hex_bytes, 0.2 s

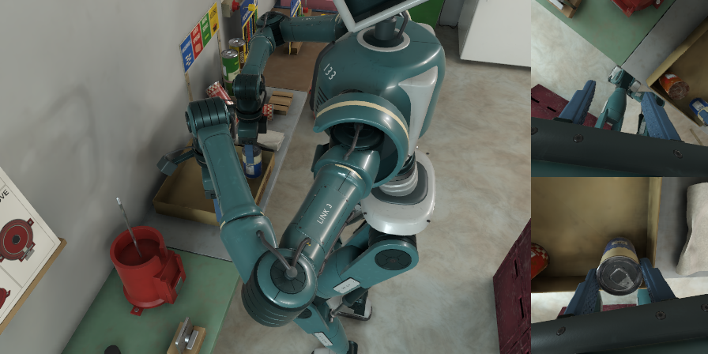R -62 807 899, -1 100 -1, 10 1 99, 53. L -109 647 575, -1 100 0, -17 0 99, 61. Base. Camera 1692, -2 71 70, 100 3 0

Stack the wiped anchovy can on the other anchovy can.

8007FD79E8008008009E3800800800800800800715800800800
